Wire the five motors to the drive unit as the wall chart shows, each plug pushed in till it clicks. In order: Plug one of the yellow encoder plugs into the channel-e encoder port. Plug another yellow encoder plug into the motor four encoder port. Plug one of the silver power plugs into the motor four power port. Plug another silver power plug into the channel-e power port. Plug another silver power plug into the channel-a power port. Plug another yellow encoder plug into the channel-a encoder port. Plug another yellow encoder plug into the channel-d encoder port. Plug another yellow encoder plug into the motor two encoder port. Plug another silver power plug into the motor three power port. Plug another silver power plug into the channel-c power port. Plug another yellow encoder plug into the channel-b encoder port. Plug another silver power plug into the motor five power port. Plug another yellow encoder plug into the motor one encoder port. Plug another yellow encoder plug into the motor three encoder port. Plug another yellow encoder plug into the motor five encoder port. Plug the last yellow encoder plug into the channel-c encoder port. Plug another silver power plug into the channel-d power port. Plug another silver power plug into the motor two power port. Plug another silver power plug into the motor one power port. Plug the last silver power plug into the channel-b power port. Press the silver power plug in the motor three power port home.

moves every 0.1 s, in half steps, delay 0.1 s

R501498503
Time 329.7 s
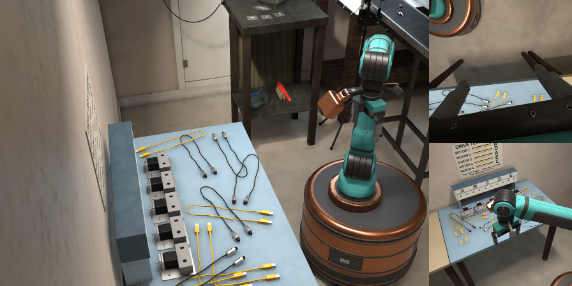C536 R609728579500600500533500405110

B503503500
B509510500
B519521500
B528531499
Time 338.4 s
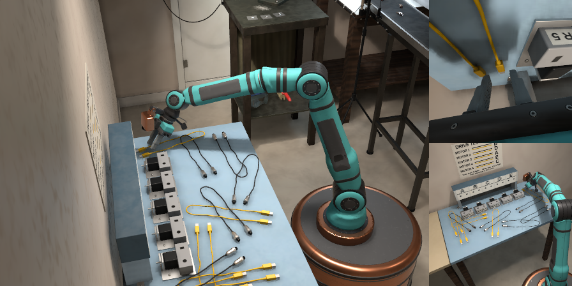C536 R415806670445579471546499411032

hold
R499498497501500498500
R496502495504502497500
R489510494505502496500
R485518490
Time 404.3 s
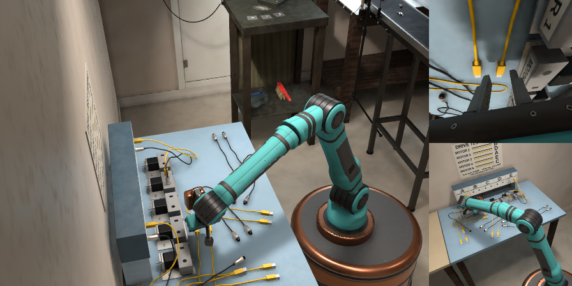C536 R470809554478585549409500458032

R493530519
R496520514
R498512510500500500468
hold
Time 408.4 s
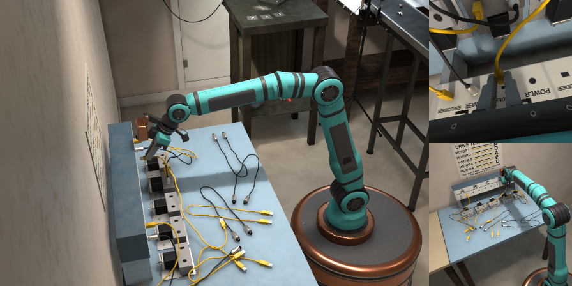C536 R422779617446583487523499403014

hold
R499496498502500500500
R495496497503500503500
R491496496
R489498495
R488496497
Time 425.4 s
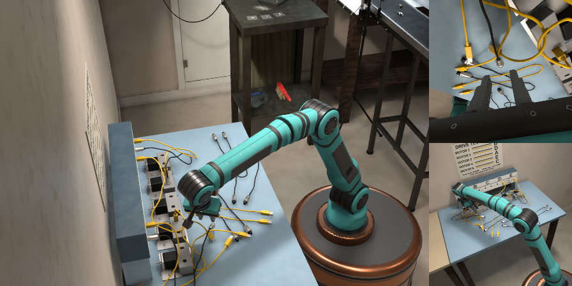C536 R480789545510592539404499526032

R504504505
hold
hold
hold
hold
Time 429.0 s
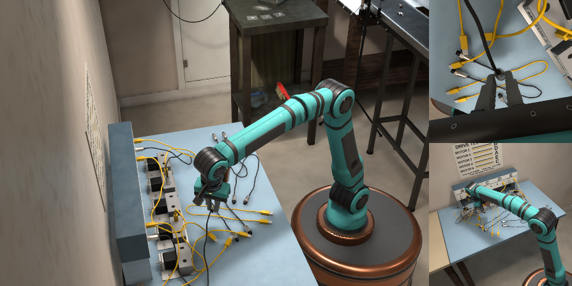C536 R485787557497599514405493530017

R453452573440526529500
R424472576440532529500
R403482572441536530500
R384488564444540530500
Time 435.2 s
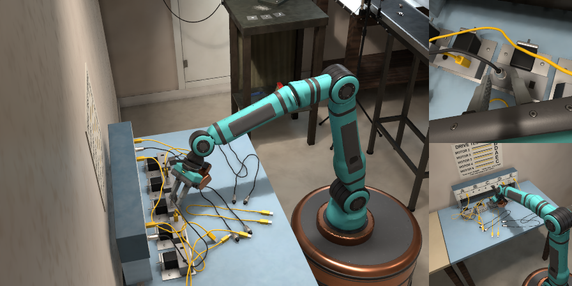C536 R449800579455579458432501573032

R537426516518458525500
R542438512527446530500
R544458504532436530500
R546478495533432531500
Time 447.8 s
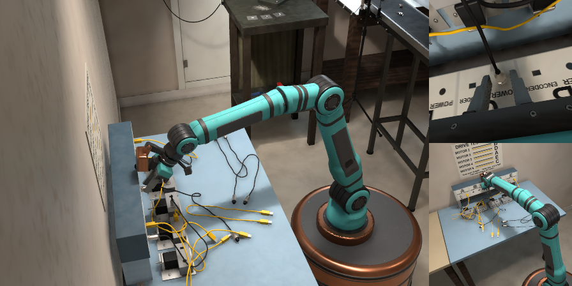C536 R425778572439578487521501402032

hold
R507490504497500503500
R516478503497500505500
R538456502495500503500
R564440500494500501500
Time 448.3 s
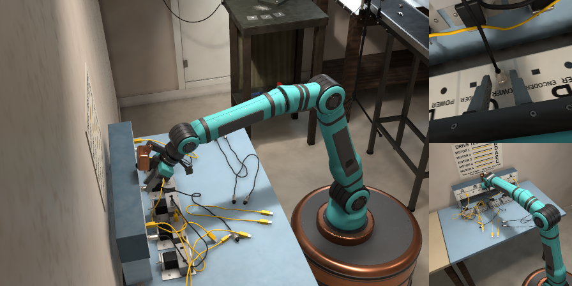C536 R427777573438577486521500402032

R595456486495502487500
R621488469495502474500
R635524453497504458500
R638546447499504449500
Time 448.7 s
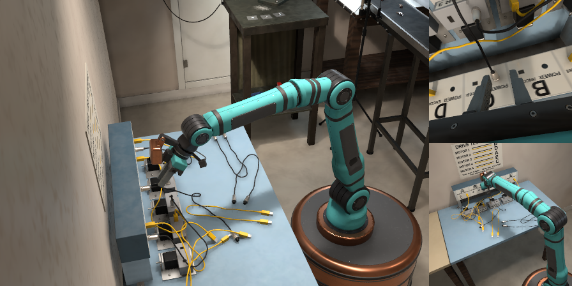C536 R442771570444581485520495402032

R639554447500506441500
R640556447502506435500
R639552447505506434500
R640550449509504433500
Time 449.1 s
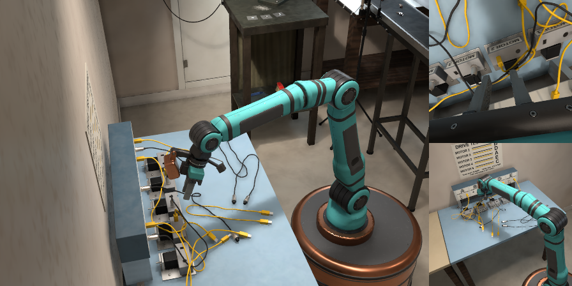C536 R464780561471595486514490402032

R638550448511502433500
R639550450512498433500
R638554453515496437500
R631560457516494441500
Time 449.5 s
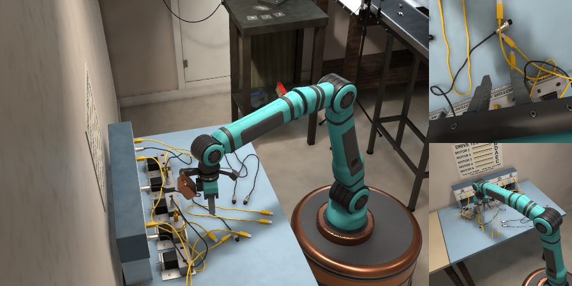C536 R486788553506599492510491401032

R610568469517496449500
R582572482516496459500
R553562494513498473500
R530548499508498483500
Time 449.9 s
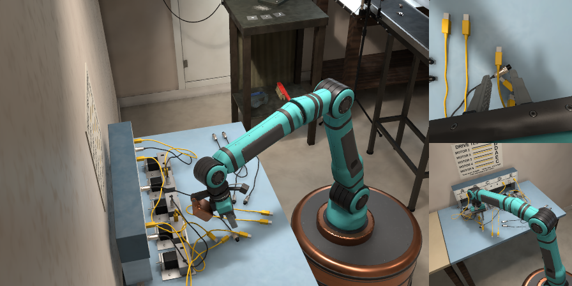C536 R503799548532595502511498401032

R516526502
hold
hold
hold
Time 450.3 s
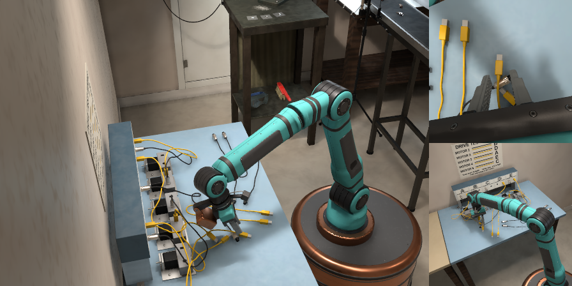C536 R506804548537593504512500401032

R500498502
hold
hold
hold
R500498504
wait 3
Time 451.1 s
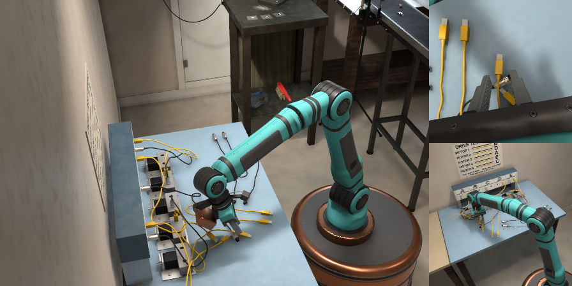C536 R506804548537593504512500401032

R504496504502506502495
R505496507501512506500
R507498509501518510500
R507498509499522512500
R505498508499522512500
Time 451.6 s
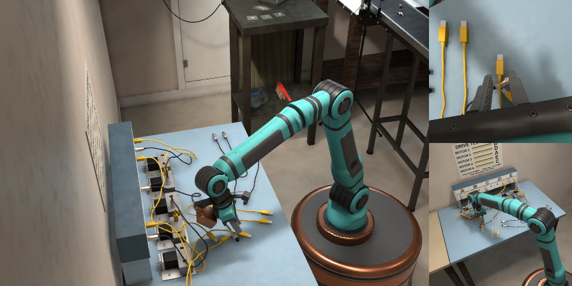C536 R506804548535594503506501400027

R506500508500522512500
R506500508500518512500
R506500506498516510500
R506504506498512508500
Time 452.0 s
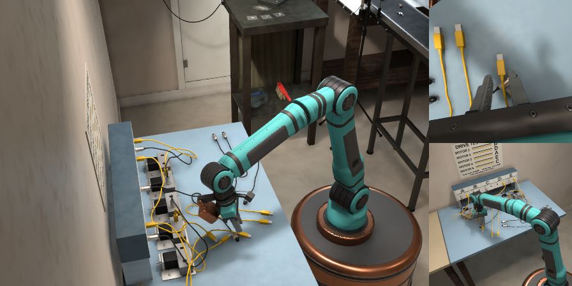C536 R507805549528596499493501400027

R504508504500510506500
R508520503
R510532503
R512536503
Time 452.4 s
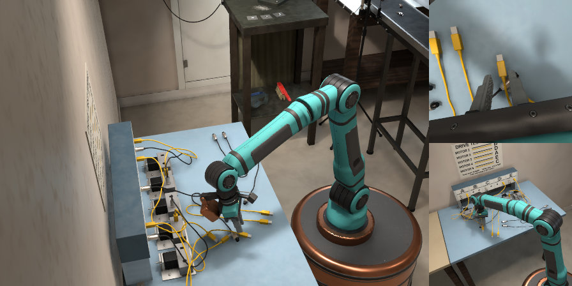C536 R508806550525597497488500401027

R510532501
R508522501
R506514501498500500474
hold
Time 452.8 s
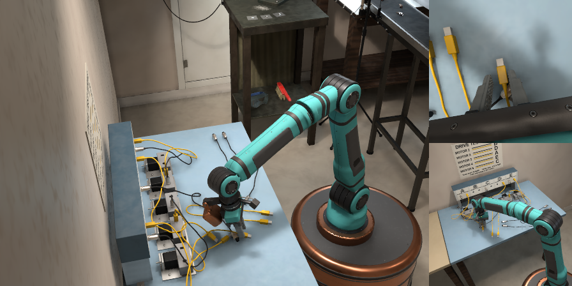C536 R509812550525597497488501401027

hold
hold
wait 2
R500486502498500502500
R498470500497498504500
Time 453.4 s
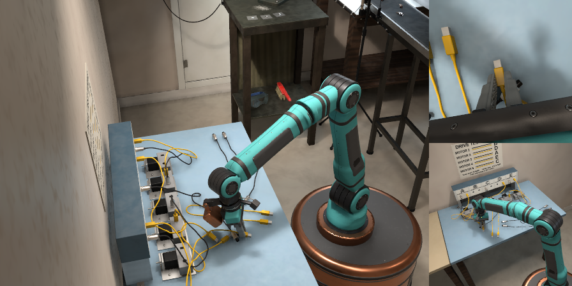C536 R509813550525597497488500401014

R492442501490486513500
R484420502484468520500
R476410505481450526500
R470412506480436529500
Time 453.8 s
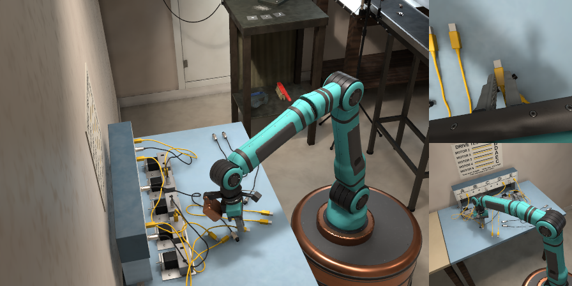C536 R508804549519598493498494400014

R466420505483428532500
R465430504486426533500
R466436506488424532500
R466442507491424533500
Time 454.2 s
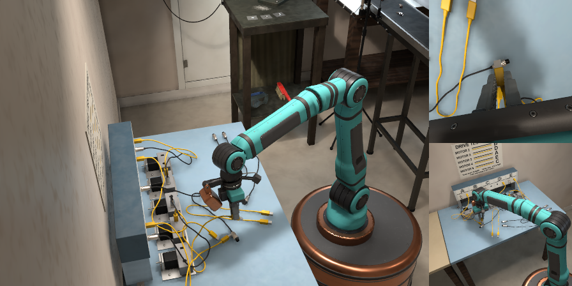C536 R502792550505599489538488409014

R463448508495422533500
R460452507498422532500
R457456509502422533500
R453460509505424531500
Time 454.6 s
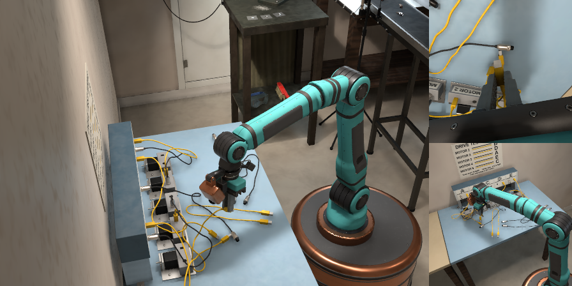C536 R496784551493599485575496435014

R453466511507424532500
R450470510510424531500
R450476511513422532500
R447480512517422530500
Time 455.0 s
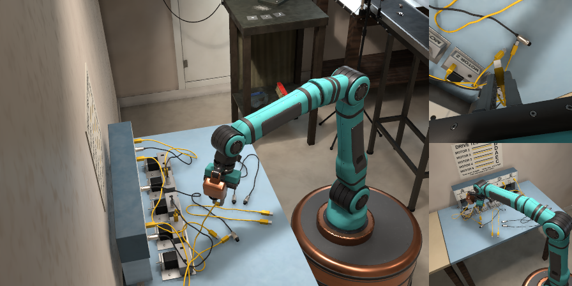C536 R487778552481597484596515478014

R447486512519422529500
R447488512521424528500
R446490512522424528500
R444492513525426527500
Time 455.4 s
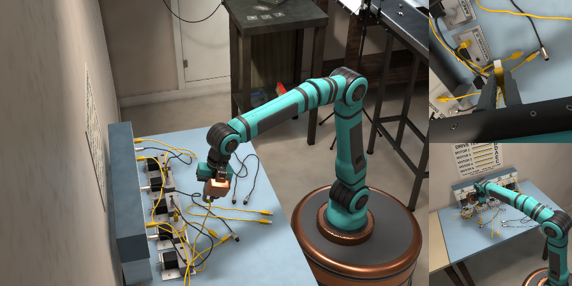C536 R478776554473595484592530523014

R445494513526426527500
R444496513529426526500
R445496514529426527500
R442496513530426526500
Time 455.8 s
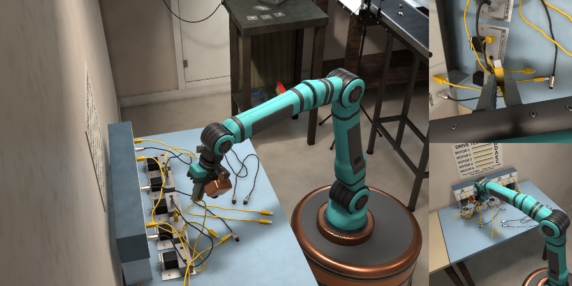C536 R470776555466593486573536559014

R440496515534428525500
R438496513535428526500
R433496515538430525500
R432494516537430526500
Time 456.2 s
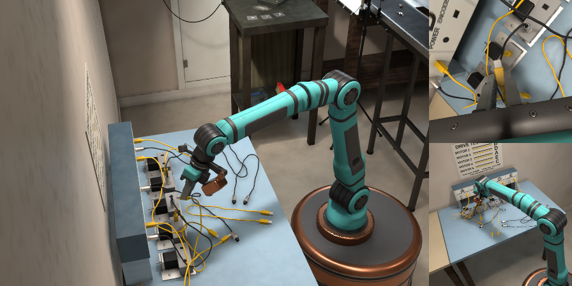C536 R460776557459590487537530588014

R423496516540430524500
R415498515540432524500
R413504510537442520500
R416510503530454516500
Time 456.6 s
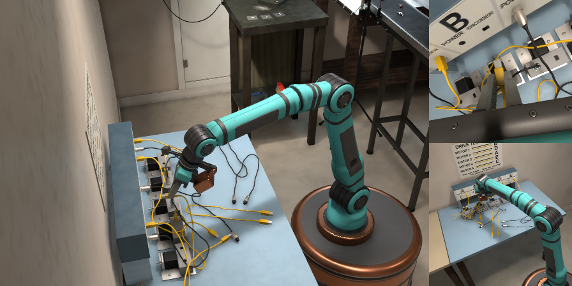C536 R447776560452587489496511599014

R434512499519472510500
R452510497
R476506499
hold
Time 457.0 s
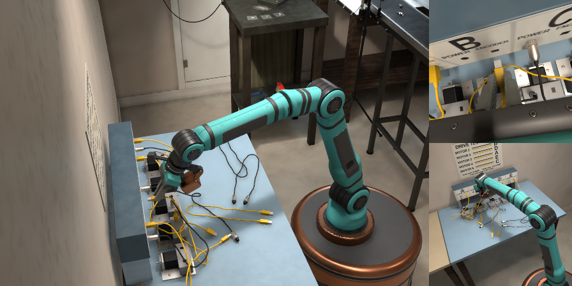C536 R436778559449585490480499598014

R498498502500500502500
hold
hold
hold
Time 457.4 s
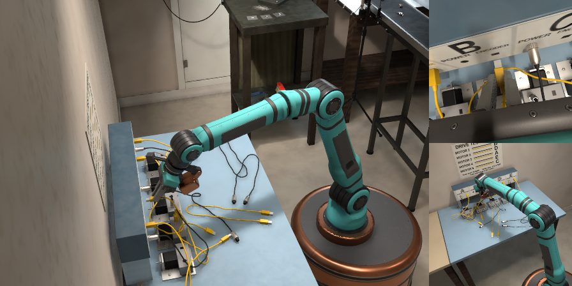C536 R435778559448585490480499598014

hold
R500498502
R496498501
R492498500500500498500
R488498498
